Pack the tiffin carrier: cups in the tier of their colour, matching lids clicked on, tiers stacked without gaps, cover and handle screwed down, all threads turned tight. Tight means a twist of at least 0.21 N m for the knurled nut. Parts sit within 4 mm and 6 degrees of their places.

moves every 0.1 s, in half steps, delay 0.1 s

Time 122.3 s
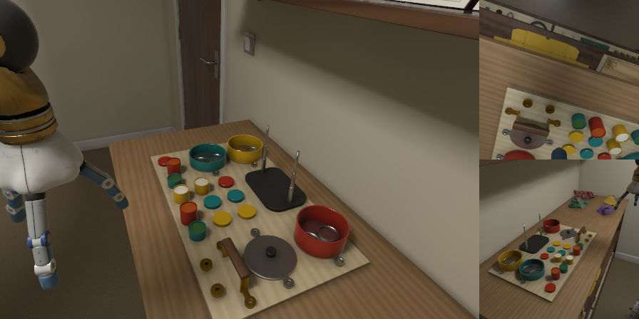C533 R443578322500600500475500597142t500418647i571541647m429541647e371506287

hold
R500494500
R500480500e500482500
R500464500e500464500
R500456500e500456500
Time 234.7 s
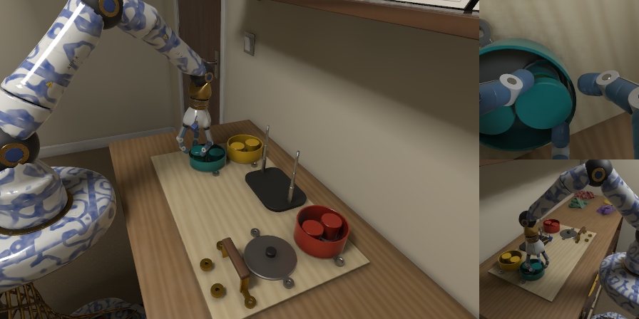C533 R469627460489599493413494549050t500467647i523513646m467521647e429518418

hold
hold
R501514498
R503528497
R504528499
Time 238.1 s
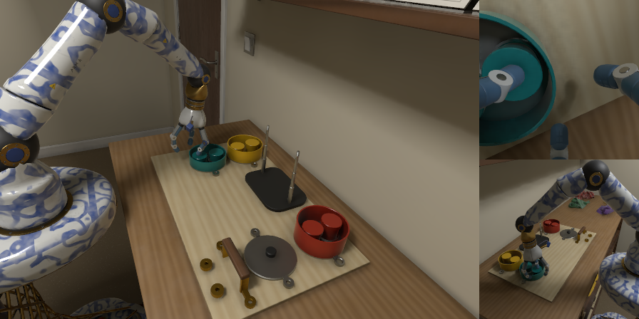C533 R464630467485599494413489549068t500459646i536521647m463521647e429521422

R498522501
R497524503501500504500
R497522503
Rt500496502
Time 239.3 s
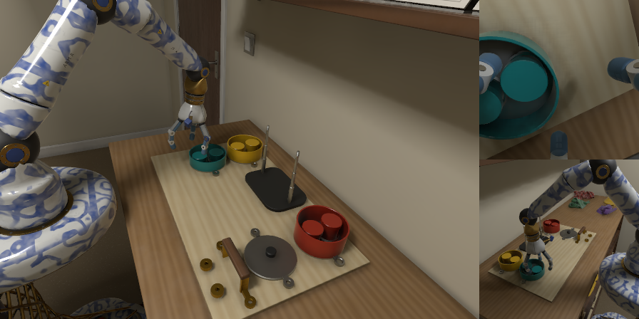C533 R466622460487599496416491554103t500436647i549528647m451528647e426514415

R531486400504522491500t500486500i516509499m484509499
R532492398504522491500t500491500i512507499m488507499
R532496398504522491500t500492499
R533498400504522493500t500497500
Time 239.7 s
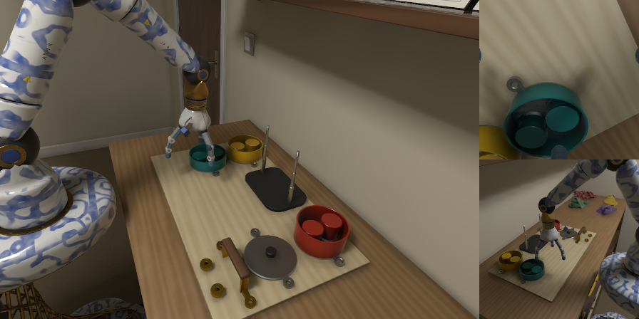C533 R472618438494600501425495566142t500421647i569539647m431540646e423505402

R538500403504524493500t500499500e497486466
R546500404504524491500e502492470
R554500409506522490500e513498472
R564500414506522492500
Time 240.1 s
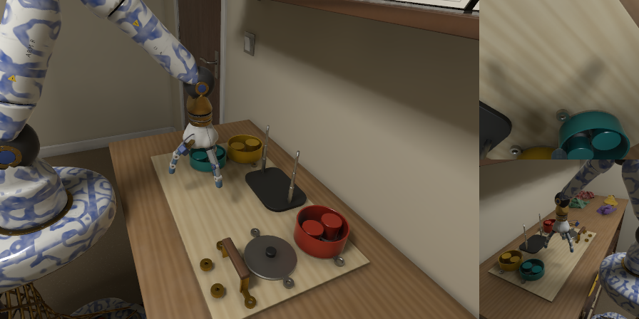C533 R481618417501600506438496578142t500418647i571541646m429541646e423502393

R572500422506522492500
R578500431506520492500
R583500440506520492500
R591500446506520492500
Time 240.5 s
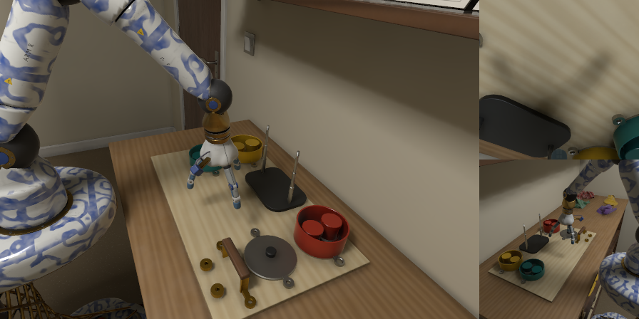C533 R497618400508599511451495587142t500418647i571541646m429541646e430504388

R596500455507518494500
R600500462507516494500
R602500470506514492500
R601500476506514492500
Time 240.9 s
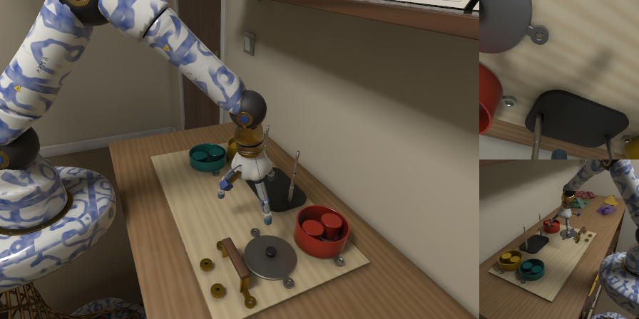C533 R518618390513598514463492593142t500418647i571541646m429541646e442512384

R601502476507516494500
R603502476507514494500
R604504478507514494500
R598504479507514494500
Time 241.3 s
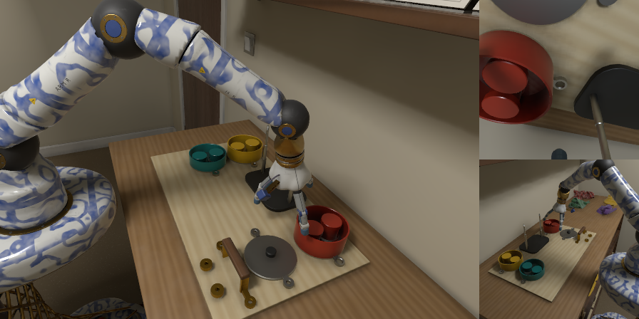C533 R541618384518597517473488596142t500418647i571541646m429541646e455525380

R578508483507512494500
R555510489505508495500
R530506496
hold
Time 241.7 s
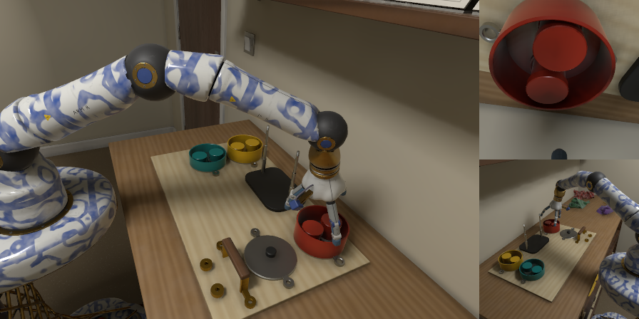C533 R558619380522596519481485597142t500418647i571541646m429541646e466540376

hold
hold
R501514502
R501532502
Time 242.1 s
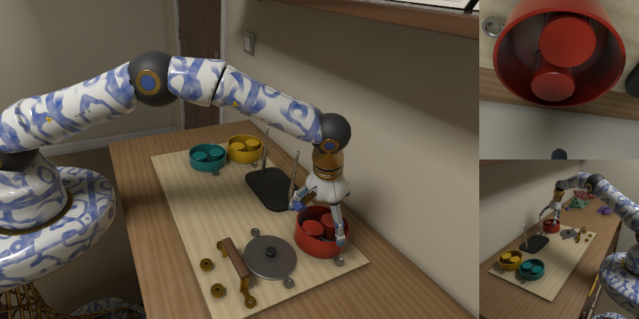C533 R559620380523595519481485597142t500418647i571541646m429541646e466542376

R501550502e507520509
R499558502499502498500
R499550502
R500536500
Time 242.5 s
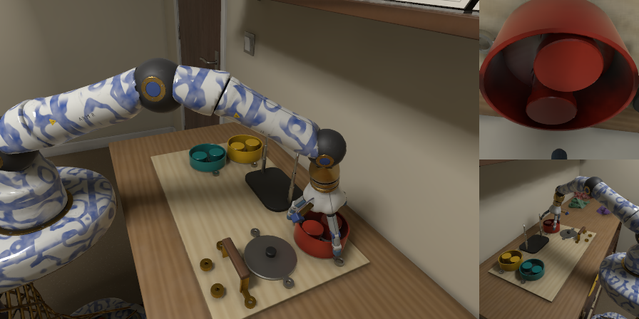C533 R559630380523595519481485597142t500418647i571541646m429541646e468545377

R499520498
hold
hold
hold
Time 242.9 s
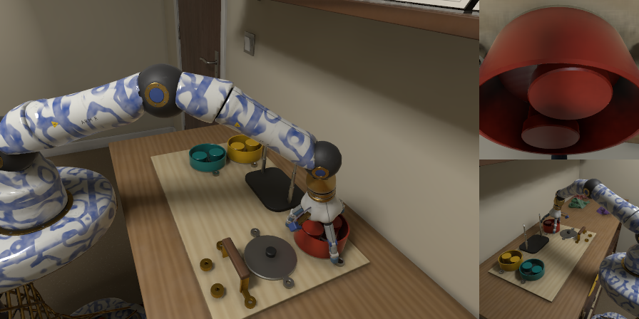C533 R559635380524595519481485597142t500418647i571541646m429541646e469547377

Rt500503500i497498500m503498500
Rt500505500i495497500m505497500
Rt500505500m505497500
Rt500504500i496498500m505497500
Rt500503500i495498500m505497500
Rt500503500i495498500m505497500
Rt500503500i496498500m499500500
Rt500502500i500499500m499501501
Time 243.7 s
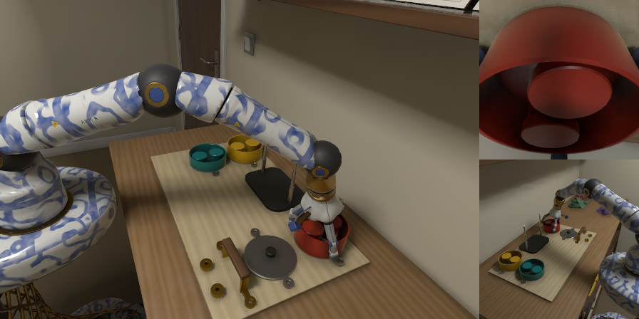C533 R559635381524595519481485597131t500426647i563536646m436537646e468547377

Rt500504501i492495502m510494502
Rt500511503i483490503m521488503
R500496500t500517503i475486502m526485502
R500476500m523487502
R500452500i476487502
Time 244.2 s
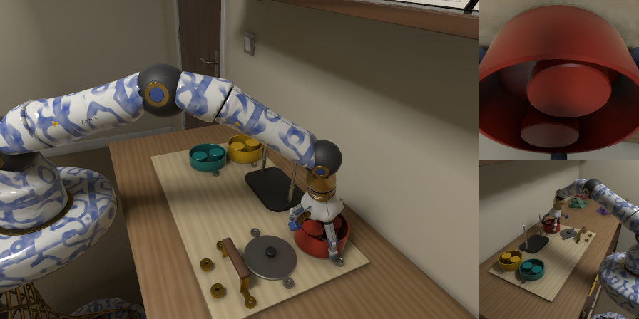C533 R559634381523596519482486597127t500427647i562535647m439535647e468547377

R500420500m521489502
R498398499
R498388501
R500390500
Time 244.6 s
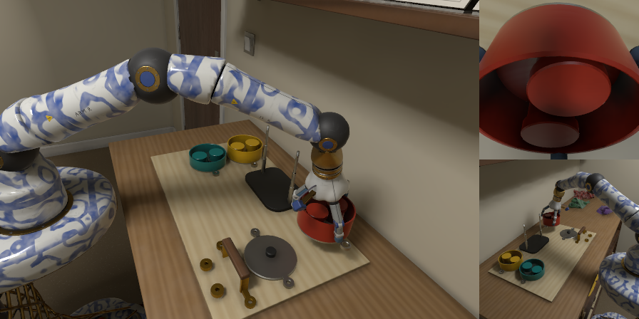C533 R559616380524595519482486597127t500427647i562534647m439535647e466541377

R500392500
R499392502501498498500
R489400522
R479414543
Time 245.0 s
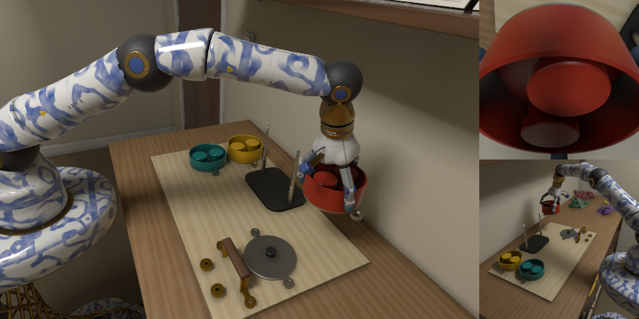C533 R559594381525595519481485597127t500427647i562534647m439535647e463535376

R469444569499500498500
R461472585e456448551
R455488593502500499500e455452554
R456494595502500499500
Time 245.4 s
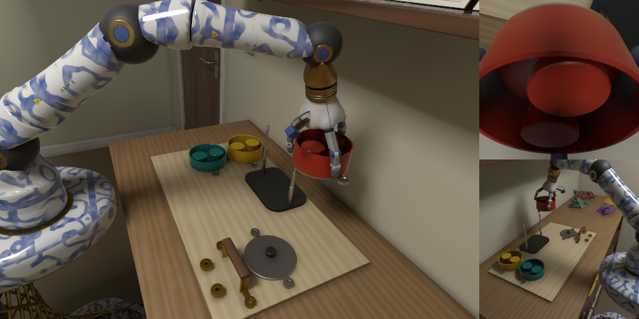C533 R552584397526595519481485597127t500427647i562534647m439535647e455525383

R455496593t501517502m520487502
R455496593499500498500
R457498595
R458500590t501517502i476487502
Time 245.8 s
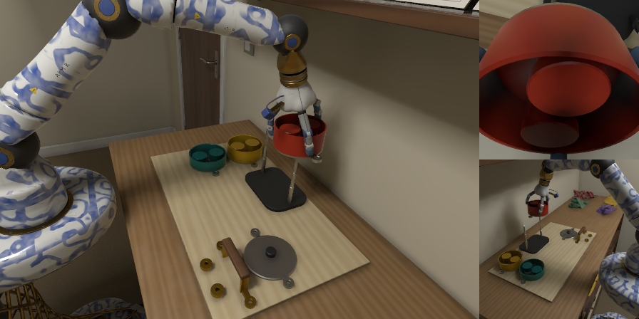C533 R542584418527594520481485597127t500427647i562534647m439535647e446517393

R469504569499498504500t501517502
R479506543498498509500t501517502
R491504519498500507500t501516502i476486502
R497500505t502517502
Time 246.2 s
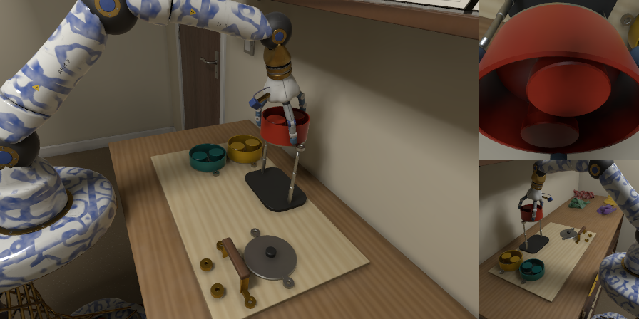C533 R536586431524595519481486597127t500427647i562534647m439535647e442517399

Rt502517502
Rt502517502
R499498498t502517502
R498504499t502517502
R498512501502500499500t502517502m520488502
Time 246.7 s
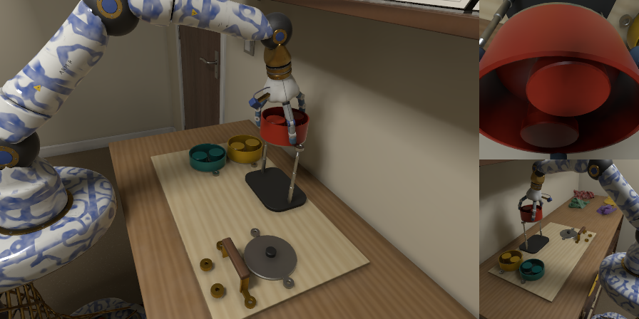C533 R536586431523595518481486597127t500427647i562534647m439534647e443517400

R498520501t502517502
R499530498t502517502
R499544498t502517502
R499558498t502517503
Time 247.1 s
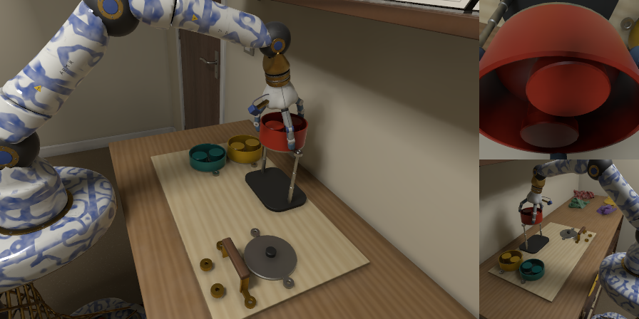C533 R536591431523595519481485597127t500427647i562534647m439534647e443518400

R498564499t502517503
R498566499t502517503e511518511
R500564500t502517502
R498564501t502517502
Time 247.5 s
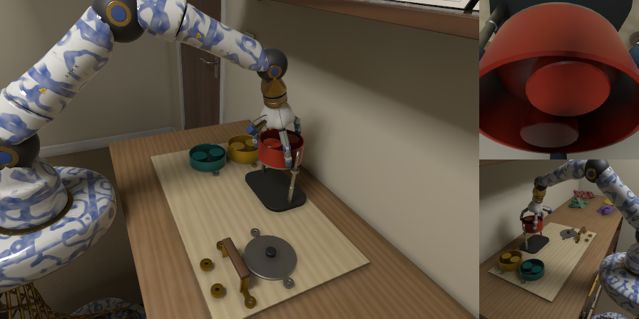C533 R536606431523595519481485597127t500427647i562534647m439534647e446521402

R498564499t502517502m519489502
R498564499t502517503
R499562498t502517503
R500560500t502517503i476486502
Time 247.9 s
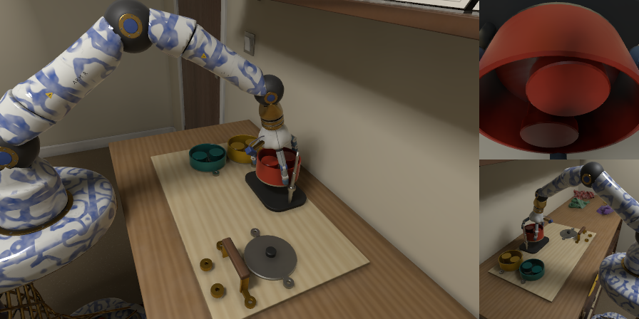C533 R536621431523595519481485597127t500427647i562534647m439534647e450526403

R498544501t502517502
R498526499t503517502i475486502
R498510499t503517502
Rt503517503i476486502m519489503
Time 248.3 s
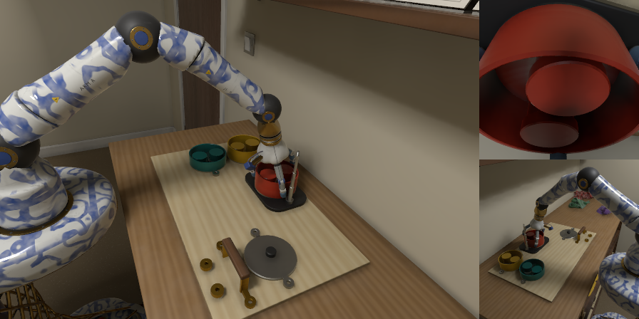C533 R536631431524595519481485597127t500427647i562534647m439534647e453530403

R500502500t503517503i476485502
Rt503517503
R500496500500500500500t503517502
Rt503517502
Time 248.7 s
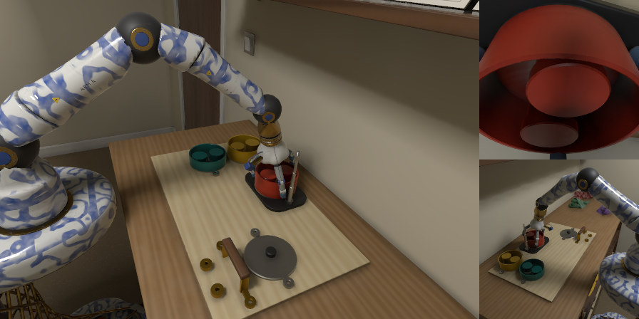C533 R536631431523596518481486597127t500427647i562534647m438534647e453531404

Rt503517502
Rt503517502
R500500500t502515502i480487502m516491502
Rt501506501i492495501m507496501
Rt500499500i500501500m499500500
Rt500499500i501501500m499501500
Rt500498500i501501500m499501500
Rt500498500i502501500m499501500
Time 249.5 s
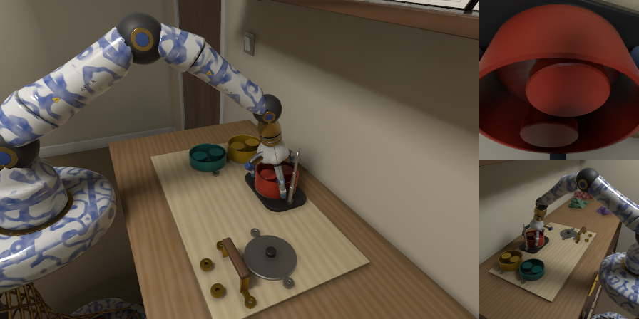C533 R536631431523596518481486597132t500424647i564535647m436536646e453531404

Rt500496500i504502500m496502500
Rt500494500i507505500m492505500
Rm494505500
Rm497503500
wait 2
R499498498
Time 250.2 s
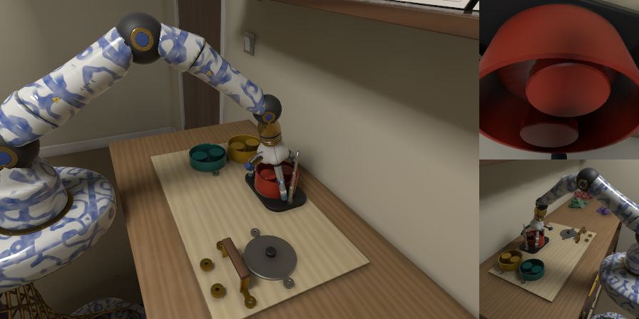C533 R536631431523596519481486597142t500418647i571540646m429541646e453531404

R500482500502500499500
R500458500
R498430501
R497408503
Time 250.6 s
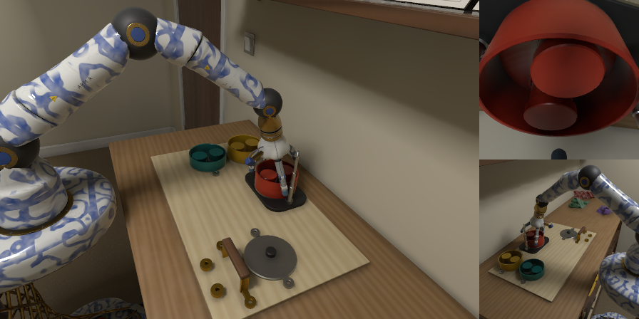C533 R536625431523595519481485597142t500418647i571540647m429541646e452529403

R482406509
R462418521499498502500
R444450544497498503500
R434482568497500503500
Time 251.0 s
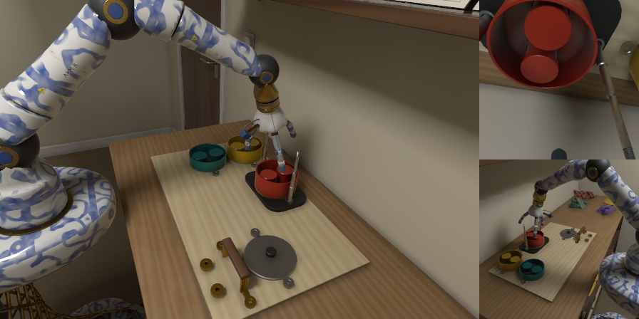C533 R530606435523595519481485597142t500418647i571540647m429541646e444519402

R438498585497500505500
R451500592495500505500e477510552
R465500599495500505500e487524558
R473500605497500505500e496534555
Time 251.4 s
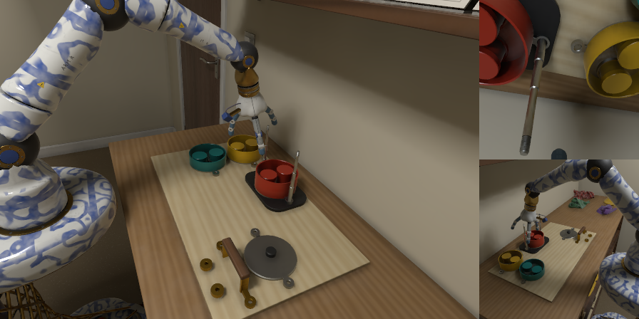C533 R518606453520597516482488597142t500418647i571540647m429541646e436517410

R479504605497498505500
R484512602497498505500
R490542584
R494572555
